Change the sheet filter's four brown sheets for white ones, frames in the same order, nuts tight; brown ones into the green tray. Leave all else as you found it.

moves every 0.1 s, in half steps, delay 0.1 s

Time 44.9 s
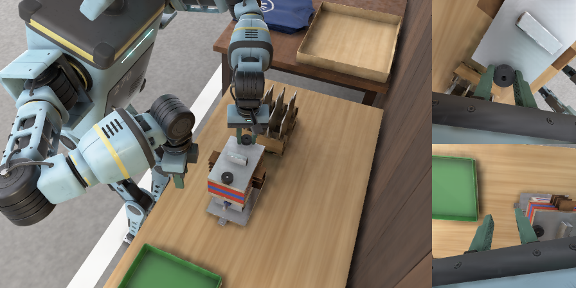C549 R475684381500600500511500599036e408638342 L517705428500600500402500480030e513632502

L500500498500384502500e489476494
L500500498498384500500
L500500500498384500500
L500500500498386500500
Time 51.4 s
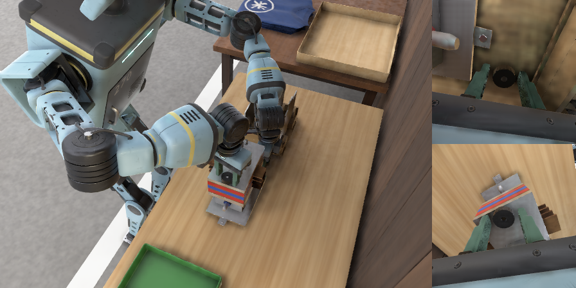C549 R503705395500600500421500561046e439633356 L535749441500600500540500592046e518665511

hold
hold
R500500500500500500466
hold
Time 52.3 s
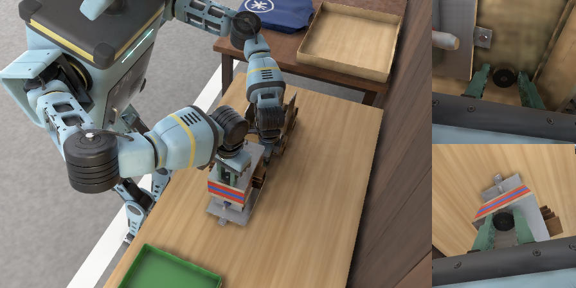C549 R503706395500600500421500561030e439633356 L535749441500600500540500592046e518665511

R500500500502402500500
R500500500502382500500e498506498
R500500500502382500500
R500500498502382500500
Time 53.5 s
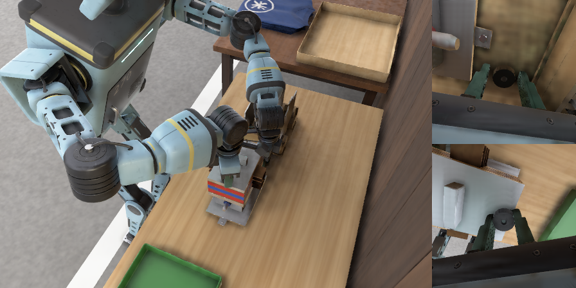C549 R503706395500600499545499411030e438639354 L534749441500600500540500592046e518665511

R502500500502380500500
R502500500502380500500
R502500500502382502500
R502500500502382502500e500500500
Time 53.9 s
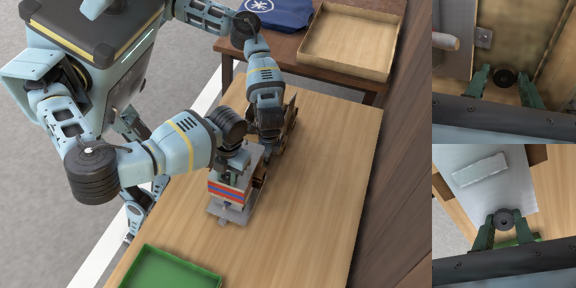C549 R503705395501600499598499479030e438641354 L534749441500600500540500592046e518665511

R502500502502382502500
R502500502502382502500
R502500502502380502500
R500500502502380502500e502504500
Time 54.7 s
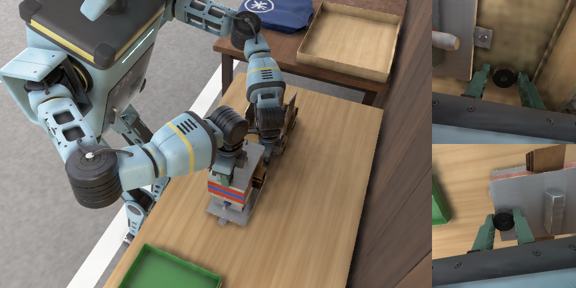C549 R503705395500600500511500599030e438643353 L535749441500600500540500592046e518665511

R500500500502388502500
R500500500500432500500
R500500500500476500500
hold
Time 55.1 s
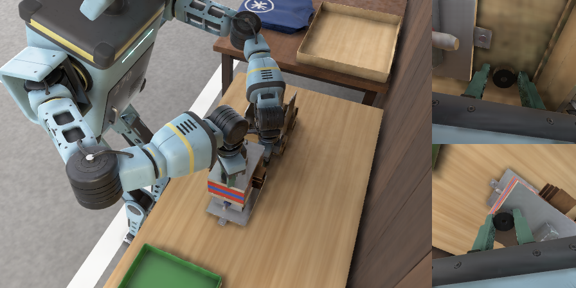C549 R503705395500600500459500591030e438644353 L535749441500600500540500592046e518665511

hold
R500500500500550500512e498492500
R498500500500600500500
R500500500500616500500
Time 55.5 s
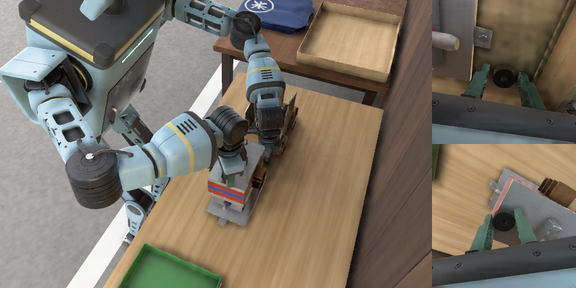C549 R503705395500600500494500600042e438643353 L535749441500600500540500592046e518665511

R500500500500618500500e502492502
R500500500498618500500
R500498500498618500500
R500502500500618500500
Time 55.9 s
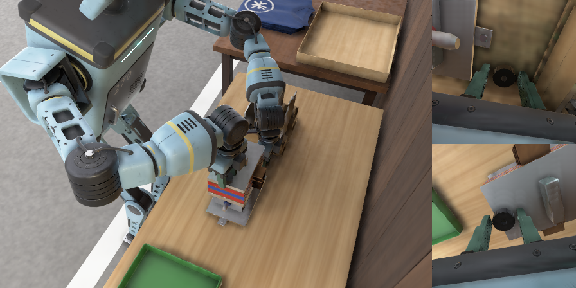C549 R503705395500600500573500568042e438642354 L535749441500600500540500592046e518665511

R500500500500620500500e498492500
R500500500498618500500
R500498500498618500500
R500500500498618500500e498494500
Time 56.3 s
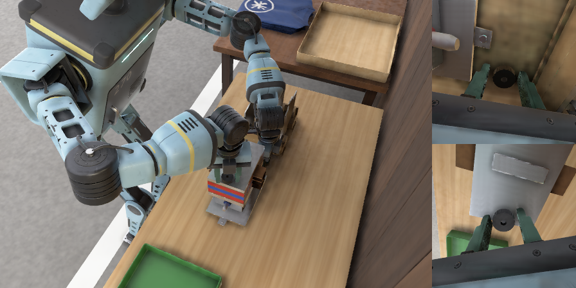C549 R503705395500600500599500485042e438640354 L535749441500600500540500592046e518665511

R500500500498618500500
R500500500498618498500
R500500500498618498500e496488499
R500500500500618500500
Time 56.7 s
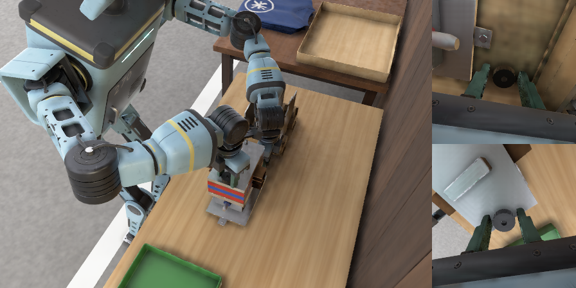C549 R503705395500600500551500414042e438639354 L535749441500600500540500592046e518665511

R500500500500618500500
R500500500498618500500
R500500500498618500500e500488502
R500500500498618500500
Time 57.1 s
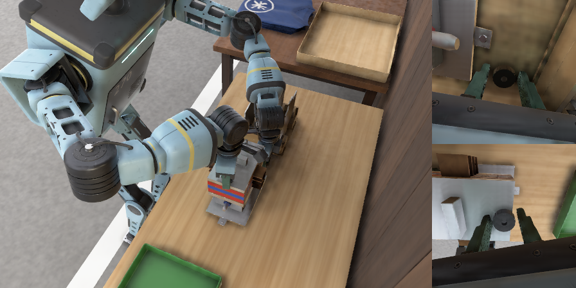C549 R503705395500600500465500406042e438637354 L535749441500600500540500592046e518665511

R500500500500618500500
R500500500500618500500e500490502
R500500500498620500500
R502498500498618500500
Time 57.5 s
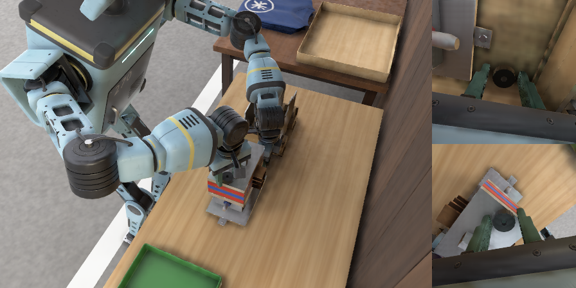C549 R503705395500600500402500480042e438635355 L535749441500600500540500592046e518665511

R500500500500618500500
R500500500500618500500e503488505
R500500500498602500482
R500500500498520500500
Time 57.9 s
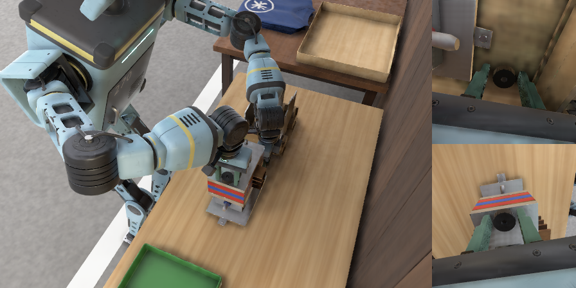C549 R503705395500600500414500550042e438633356 L534749441500600500540500592046e518666511

R500500500500430500500
R500500500502390500500
R500500500502382500500e498506498
R500500500502380500493
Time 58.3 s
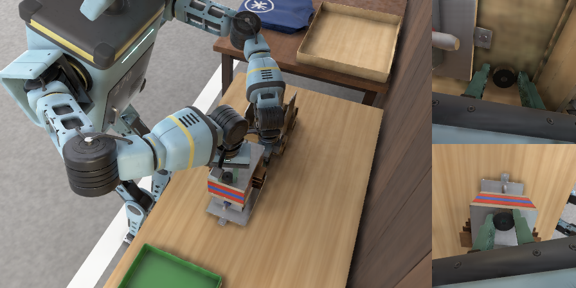C549 R503705395500600500401500485029e438635355 L535749441500600500540500592046e518665511

R500500498500380500504
R500500498502382500500
R502500498502382500500e502504500
R502500500502380500500
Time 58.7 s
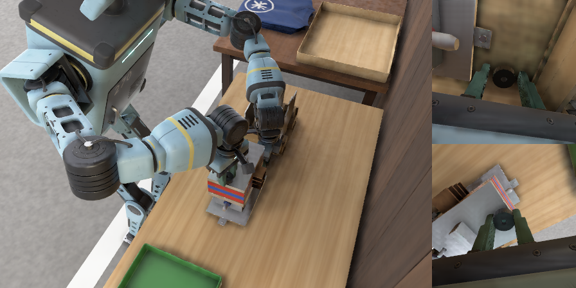C549 R503705395500600500450500414029e438637355 L535749441500600500540500592046e518665511

R502500500502382500500
R502500500502384500500
R502500500502386500500e498508498
R502500500502386500500
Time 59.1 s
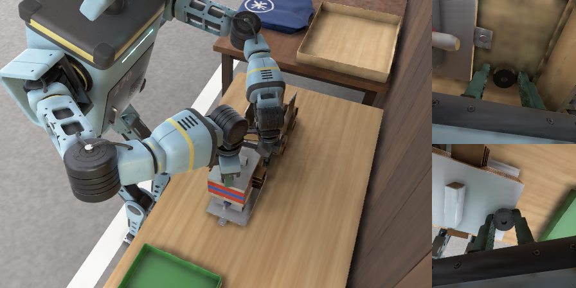C549 R503705395500600499534499406029e438639354 L534749441500600500540500592046e518665511

R502500500502386500500e502506500
R502500500504386501500
R502500500504388503500
R502500500502388502500e500500500
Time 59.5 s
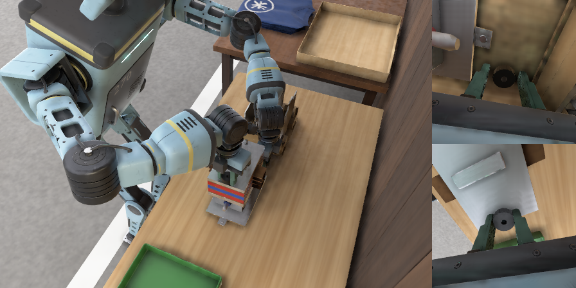C549 R503705395500600500593499464029e438640354 L535749441500600500540500592046e518665511

R502500502502386502500
R500500502502386502500
R500500502502386502500
R500500502502386502500e502504500
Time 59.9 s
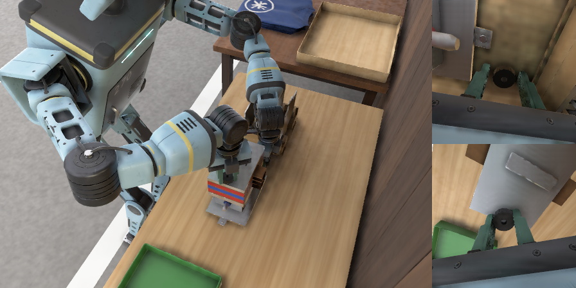C549 R503705395501600500588500547029e438642353 L535749441500600500540500592046e518665511

R500502502502388502500
R500502500502388502500
R500502500502386502500e500502500
R500502500502386500500
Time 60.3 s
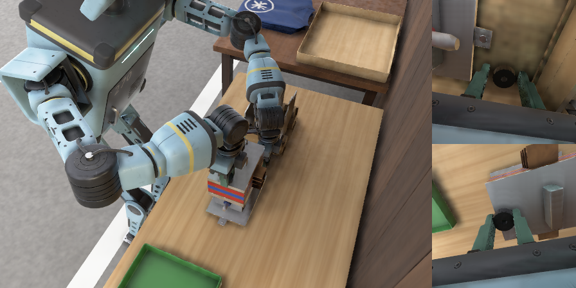C549 R503705395500600500523500597029e438642354 L535749441500600500540500592046e518665511

R500502500502386500500
R500502500502402500500
R500502500502444502500
hold
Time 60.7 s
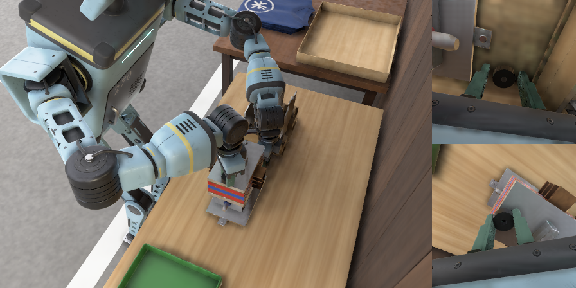C549 R503705395500600500458500591029e438643353 L535749441500600500540500592046e518665511

R500502500500498500500
hold
hold
R500502500500548500512e498492500
R500502500500594500500
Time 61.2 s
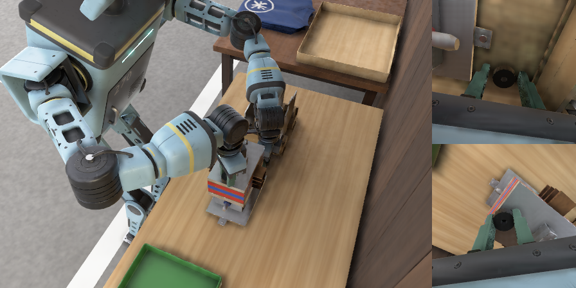C549 R503705395500600500470500595037e438643353 L535749441500600500540500592046e518665511

R500500500500612500500
R500498500498614500500
R500498500498612500500e502490502
R500500500498612500500
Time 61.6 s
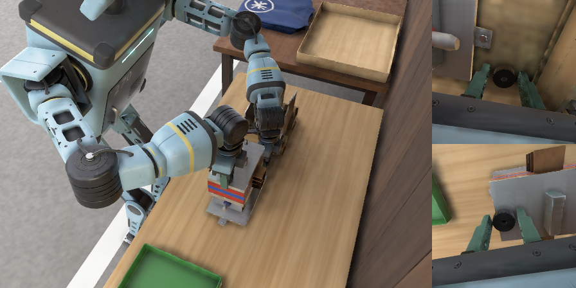C549 R503705395500600500551500586041e438642354 L535749441500600500540500592046e518665511

R500500500500614500500
R500500500500614498500
R500500498498612498500e498490500
R500500500498612500500
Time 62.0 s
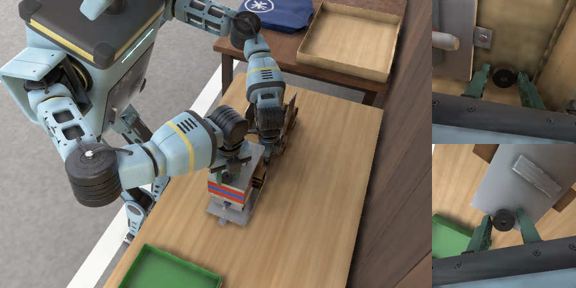C549 R503705395500600500598500518041e438641354 L535749441500600500540500592046e518665511

R500498502500614500500
R500500500500614500500
R500502498498612500500e500490502
R500500500498612500500
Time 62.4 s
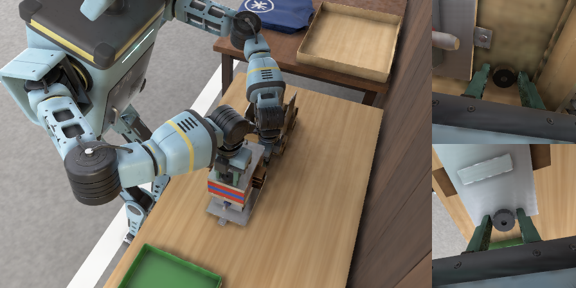C549 R503705395500600500578500438041e438640354 L535749441500600500540500592046e518665511

R500498500498612500500
R500502500500614500500e498492500
R500500500500614498500
R500498500498616500500
